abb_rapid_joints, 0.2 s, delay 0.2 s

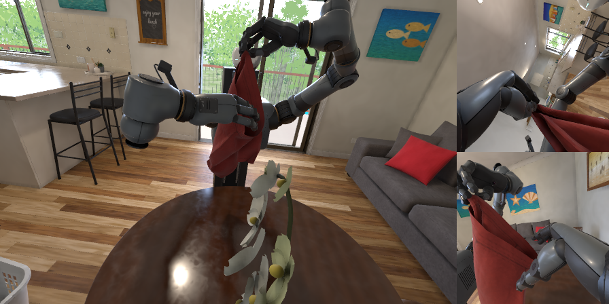R joints 107 62 -107 59 13 98 140, 535 -128 1170, -70 45 -56, 34 89 29, 92, tips 17 -6 124, 29 102 125, 6 104 125, -18 102 121. L joints 134 62 -88 78 -160 -64 -87, 422 -87 1318, 6 -78 -62, 59 53 -61, 0, tips 15 -46 120, 24 -55 125, 6 -56 125, -13 -49 121. Torso joints 493. Camera 1040 -213 1327, -88 15 -45, 12 99 9
T_ROB_R: MoveAbsJ [106.9,62.0,-106.6,58.7,13.1,98.1,140.1], vmax, fine, tool0;
T_ROB_R: g_MoveTo 92.5;
T_ROB_R: Set_thumb [16.9,-5.8,124.0];
T_ROB_R: Set_index [28.6,101.9,124.9];
T_ROB_R: Set_middle [5.6,104.4,125.1];
T_ROB_R: Set_ring [-17.6,102.3,121.1];
T_ROB_L: MoveAbsJ [134.3,61.8,-87.8,78.4,-160.4,-63.7,-87.4], vmax, fine, tool0;
T_ROB_L: g_MoveTo 0.0;
T_ROB_L: Set_thumb [14.6,-46.4,120.4];
T_ROB_L: Set_index [24.2,-54.5,124.7];
T_ROB_L: Set_middle [5.6,-56.1,125.1];
T_ROB_L: Set_ring [-12.7,-48.9,121.1];
Set_torso [492.8];

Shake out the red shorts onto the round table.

T_ROB_R: MoveAbsJ [107.1,65.6,-105.9,66.3,11.9,94.0,139.6], vmax, fine, tool0;
T_ROB_R: g_MoveTo 82.9;
T_ROB_R: Set_thumb [16.9,-2.5,123.7];
T_ROB_R: Set_index [28.5,96.4,125.0];
T_ROB_R: Set_middle [5.6,96.9,124.7];
T_ROB_R: Set_ring [-17.5,96.4,121.1];
T_ROB_L: MoveAbsJ [134.4,61.8,-87.8,78.4,-160.4,-63.7,-87.4], vmax, fine, tool0;
T_ROB_L: Set_thumb [20.5,-68.9,108.4];
T_ROB_L: Set_index [22.2,-35.5,115.7];
T_ROB_L: Set_middle [5.6,-45.5,119.8];
T_ROB_L: Set_ring [-12.8,-48.8,121.1];
